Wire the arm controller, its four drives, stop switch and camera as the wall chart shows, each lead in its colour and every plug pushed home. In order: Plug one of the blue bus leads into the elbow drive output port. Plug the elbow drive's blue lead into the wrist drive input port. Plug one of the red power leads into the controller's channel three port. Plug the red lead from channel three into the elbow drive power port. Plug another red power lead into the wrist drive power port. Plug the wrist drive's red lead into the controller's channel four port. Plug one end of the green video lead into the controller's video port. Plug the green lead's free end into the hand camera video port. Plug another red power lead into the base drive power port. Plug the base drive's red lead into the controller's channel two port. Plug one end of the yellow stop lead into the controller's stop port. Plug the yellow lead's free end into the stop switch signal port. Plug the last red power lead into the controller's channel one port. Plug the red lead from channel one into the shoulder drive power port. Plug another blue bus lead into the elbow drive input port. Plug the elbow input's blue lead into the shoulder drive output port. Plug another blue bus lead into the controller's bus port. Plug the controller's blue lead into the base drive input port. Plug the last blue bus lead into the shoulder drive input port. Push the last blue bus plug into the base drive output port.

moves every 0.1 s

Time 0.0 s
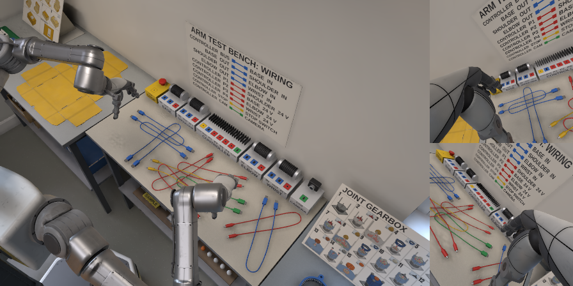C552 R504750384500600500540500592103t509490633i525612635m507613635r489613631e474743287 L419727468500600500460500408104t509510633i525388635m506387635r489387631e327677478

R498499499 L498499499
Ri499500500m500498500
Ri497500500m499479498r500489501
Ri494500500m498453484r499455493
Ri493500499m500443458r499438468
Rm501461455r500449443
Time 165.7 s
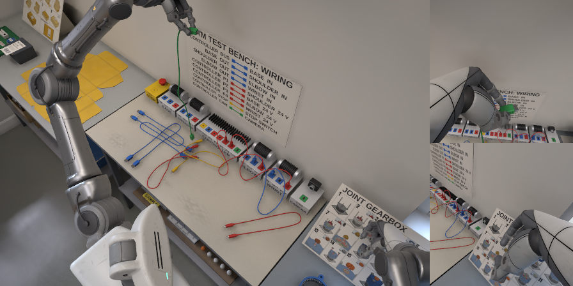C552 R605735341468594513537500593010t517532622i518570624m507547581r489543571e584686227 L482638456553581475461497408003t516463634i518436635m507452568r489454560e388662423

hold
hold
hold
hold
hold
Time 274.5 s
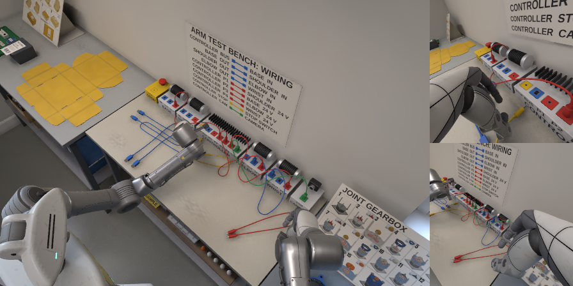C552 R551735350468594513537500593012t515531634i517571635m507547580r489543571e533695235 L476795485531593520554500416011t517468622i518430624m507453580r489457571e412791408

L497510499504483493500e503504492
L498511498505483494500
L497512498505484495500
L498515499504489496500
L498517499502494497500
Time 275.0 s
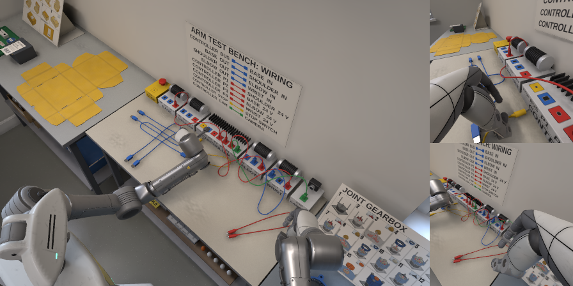C552 R551735350468594513537500593012t515531634i517571635m507547580r489543571e533695235 L476803485533588536574500433011t517468622i518430624m507453580r489457571e414794402

L498511500501497499500
hold
hold
hold
L503503504500499500500
L508507510500498500500
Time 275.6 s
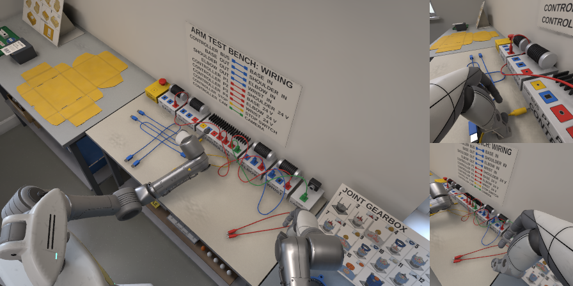C552 R551735350468594513537500593012t515531634i517571635m507547580r489543571e533695235 L476805486532587537575500434011t517468622i518430624m507453580r489457571e414794402

L510510513500497500500
L509513512500496500500
L507513510
L504513507
L502510503
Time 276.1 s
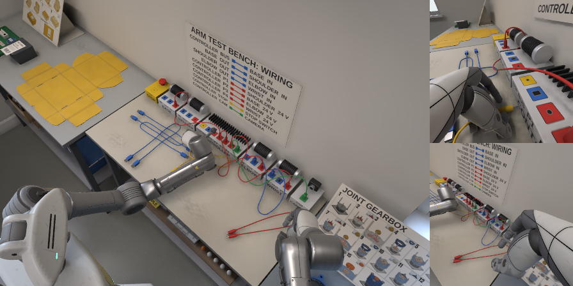C552 R551735350468594513537500593012t515531634i517571635m507547580r489543571e533695235 L481812492530588538579500438011t517468622i518430624m507453580r489457571e419789405

L500507501
L499503500
L498501500
hold
hold
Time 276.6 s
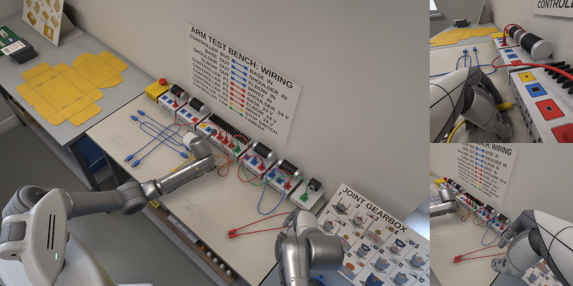C552 R551735350468594513537500593012t515531634i517571635m507547580r489543571e533695235 L482815493530587538578500438011t517468622i518430624m507453580r489457571e419789404

hold
hold
Lt500497500i500503500
Lt501496500i501505500
Lt501496500
Lt501496500i501505500
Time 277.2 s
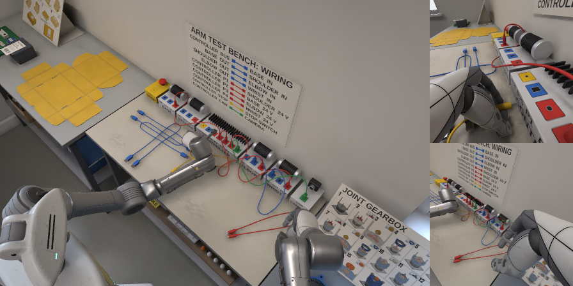C552 R551735350468594513537500593012t515531634i517571635m507547580r489543571e533695235 L482815493530587538578500438005t517465622i519434623m507453580r489457571e419789404

Lt501496500i500504500
Lt501496500i500504500
Lt500495499i500506498r500500499
L499499499t502482493i504518490m500500497r500500497
L497494498t503471485i506528481r500500497
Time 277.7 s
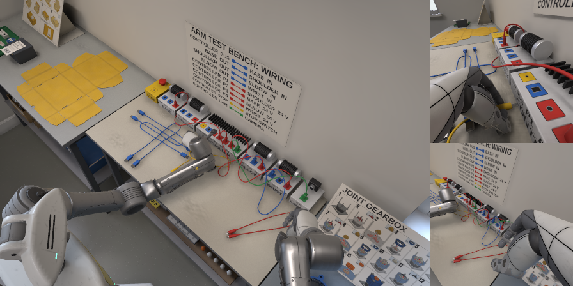C552 R551735350468594513537500593012t515531634i517571635m507547580r489543571e533695235 L482815493530587538578500438000t518461622i519438623m507453579r489457570e419789404

L495486496t504470484i507528480m500500496r500500497
L494479495499502501500t502475489i505524485m500500497r500500497
L493476495498504502500t502481493i504519490m500500497r500500497
L494479497496509504500t501485495i503515492m500500497r500500497
L496485499494514506500t502482493i504518490m500500497r500499497e495496511
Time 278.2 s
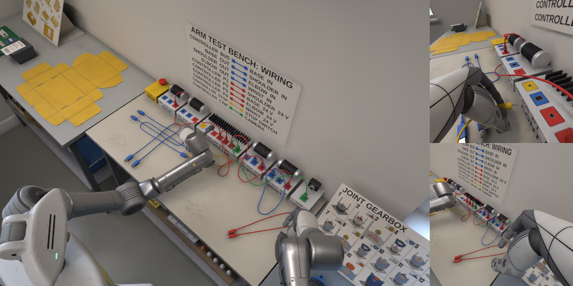C552 R551735350468594513537500593012t515531634i517571635m507547580r489543571e533695235 L479805490530590533574501432000t518461622i519438623m507453573r489457565e418789405

L497487500493516507500t501483493i503517490m500500497r500499497
L497488500493516508500t501484493i503516491m500500497r500499497
L497489501493516508500t501485494i503515492m500500497
L498490500494516508500t501486495m500499497r500499498
L498490500495515509500t501486495r500498499
